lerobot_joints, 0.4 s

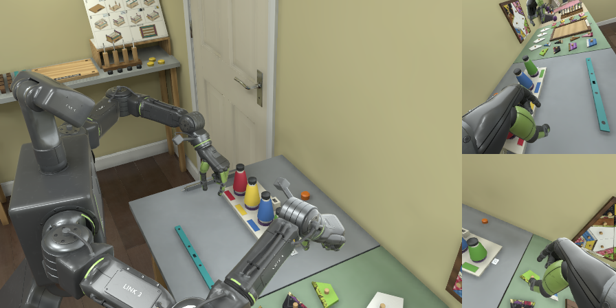R joints 83 52 -68 86 82 -65 31, 594 -236 194, -4 31 -95, 99 13 1, 23, tips 15 20 124, 15 73 125, 7 43 74, -10 40 66, -22 39 59. L joints 82 64 -87 113 98 -50 3, 432 167 99, -18 -17 -97, -69 72 0, 25, tips 15 -20 125, 15 -75 125, 6 -44 74, -10 -40 66, -21 -39 59. Torso joints 357. Base. Camera 196 -945 978, 22 81 -55, 96 -28 -3
{"right_j1.pos": 82.9, "right_j2.pos": 52.1, "right_j3.pos": -68.0, "right_j4.pos": 86.2, "right_j5.pos": 82.4, "right_j6.pos": -65.2, "right_j7.pos": 30.9, "right_grip.pos": 24, "right_thumb_x.pos": 14.9, "right_thumb_y.pos": 19.9, "right_thumb_z.pos": 124.2, "right_index_x.pos": 15.1, "right_index_y.pos": 73.1, "right_index_z.pos": 124.9, "right_middle_x.pos": 6.6, "right_middle_y.pos": 43.3, "right_middle_z.pos": 73.9, "right_ring_x.pos": -9.9, "right_ring_y.pos": 40.0, "right_ring_z.pos": 65.8, "right_little_x.pos": -21.6, "right_little_y.pos": 38.8, "right_little_z.pos": 59.3, "left_j1.pos": 82.4, "left_j2.pos": 64.0, "left_j3.pos": -86.6, "left_j4.pos": 113.3, "left_j5.pos": 97.9, "left_j6.pos": -50.3, "left_j7.pos": 3.2, "left_grip.pos": 26, "left_thumb_x.pos": 14.9, "left_thumb_y.pos": -19.5, "left_thumb_z.pos": 124.7, "left_index_x.pos": 15.1, "left_index_y.pos": -74.7, "left_index_z.pos": 125.4, "left_middle_x.pos": 5.9, "left_middle_y.pos": -43.5, "left_middle_z.pos": 74.0, "left_ring_x.pos": -9.7, "left_ring_y.pos": -40.1, "left_ring_z.pos": 66.0, "left_little_x.pos": -21.1, "left_little_y.pos": -39.0, "left_little_z.pos": 59.2, "t1.pos": 357.4, "forward.pos": 0.0, "left.pos": 0.0, "turn_left.pos": 0.0}

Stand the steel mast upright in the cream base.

{"right_j1.pos": 83.0, "right_j2.pos": 52.0, "right_j3.pos": -68.0, "right_j4.pos": 86.1, "right_j5.pos": 82.3, "right_j6.pos": -65.2, "right_j7.pos": 30.9, "right_grip.pos": 25, "right_thumb_x.pos": 15.5, "right_thumb_y.pos": 19.8, "right_thumb_z.pos": 124.2, "right_index_x.pos": 15.1, "right_index_y.pos": 73.0, "right_index_z.pos": 124.9, "right_middle_x.pos": 6.6, "right_middle_y.pos": 43.3, "right_middle_z.pos": 73.6, "right_ring_x.pos": -9.9, "right_ring_y.pos": 39.9, "right_ring_z.pos": 65.8, "right_little_x.pos": -20.9, "right_little_y.pos": 39.5, "right_little_z.pos": 59.9, "left_j1.pos": 77.0, "left_j2.pos": 71.3, "left_j3.pos": -83.1, "left_j4.pos": 107.5, "left_j5.pos": 112.3, "left_j6.pos": -58.1, "left_j7.pos": -32.8, "left_grip.pos": 26, "left_thumb_x.pos": 14.9, "left_thumb_y.pos": -19.7, "left_thumb_z.pos": 124.7, "left_index_x.pos": 15.0, "left_index_y.pos": -74.5, "left_index_z.pos": 125.4, "left_middle_x.pos": 5.8, "left_middle_y.pos": -43.7, "left_middle_z.pos": 74.3, "left_ring_x.pos": -9.8, "left_ring_y.pos": -40.1, "left_ring_z.pos": 65.6, "left_little_x.pos": -20.8, "left_little_y.pos": -38.9, "left_little_z.pos": 59.2, "t1.pos": 357.4, "forward.pos": 0.1, "left.pos": 0.1, "turn_left.pos": 0.0}
